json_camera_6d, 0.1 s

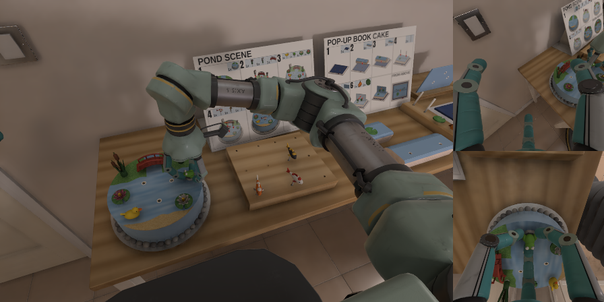R -93 55 564, 0 69 72, -20 71 -68, 22, tips 0 -17 147, 18 10 147, -16 9 146. L -418 -7 341, 19 -30 93, 96 -15 -24, 142, tips 0 82 147, 71 -41 147, -71 -41 147. Base. Head -19 46. Camera 551, 0 -69 -72
{"right": {"position": [-0.093, 0.055, 0.564], "rotation": [0.980, 0.144, -0.134, -0.197, 0.707, -0.679], "gripper": 0.022, "thumb": [0.000, -0.017, 0.147], "index": [0.018, 0.010, 0.147], "middle": [-0.016, 0.009, 0.146]}, "left": {"position": [-0.418, -0.007, 0.341], "rotation": [-0.212, -0.941, -0.262, 0.959, -0.149, -0.241], "gripper": 0.142, "thumb": [0.000, 0.082, 0.147], "index": [0.071, -0.041, 0.147], "middle": [-0.071, -0.041, 0.147]}, "base": [0.000, 0.000, 0.000], "head": [-0.327, 0.804]}

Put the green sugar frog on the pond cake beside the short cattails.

{"right": {"position": [-0.093, 0.058, 0.568], "rotation": [0.980, 0.144, -0.134, -0.197, 0.707, -0.679], "gripper": 0.007, "thumb": [0.001, -0.009, 0.142], "index": [0.007, 0.002, 0.141], "middle": [-0.010, 0.006, 0.144]}, "left": {"position": [-0.419, -0.007, 0.341], "rotation": [-0.211, -0.941, -0.263, 0.959, -0.148, -0.241], "gripper": 0.142, "thumb": [0.000, 0.082, 0.147], "index": [0.071, -0.041, 0.147], "middle": [-0.071, -0.041, 0.147]}, "base": [0.000, 0.000, 0.000], "head": [-0.327, 0.804]}
